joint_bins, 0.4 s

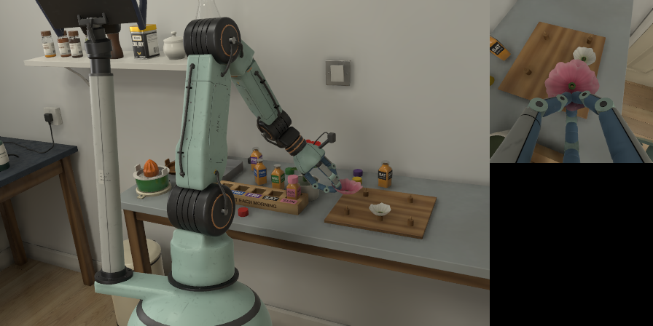R joints 15 3 131 113 -39 64, 330 -252 100, 8 -66 -75, -91 26 -33, 1, tips 0 -7 147, 7 4 147, -8 6 147. Torso joints 149. Base. Camera -973 -440 702, 88 31 -37, 30 -95 -7

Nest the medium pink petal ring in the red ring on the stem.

124 110 125 140 124 103 0 128 128 128 128 128 128 128 128 128 128 128 128 128
